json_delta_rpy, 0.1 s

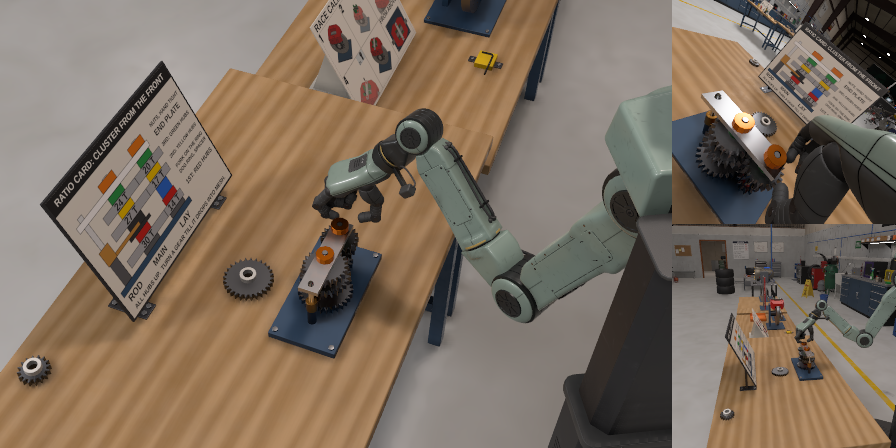R 448 386 135, -1 0 -100, 23 97 0, 20, tips 22 29 128, 23 83 131, 8 52 89, -13 48 80. Base. Camera -743 547 1464, 66 -8 -75, -11 -99 0

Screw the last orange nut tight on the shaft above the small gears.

{"arm": {"position": {"x": 3.6, "y": 15.0, "z": -0.2}}}
